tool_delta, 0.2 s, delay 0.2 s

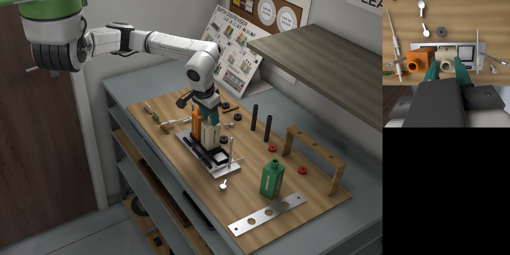R 70 791 1074, 20 97 17, 64 0 -77, 36. Base. Camera 950, 0 61 79, 100 0 0

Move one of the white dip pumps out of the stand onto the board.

R502507471500499501478 B500500500
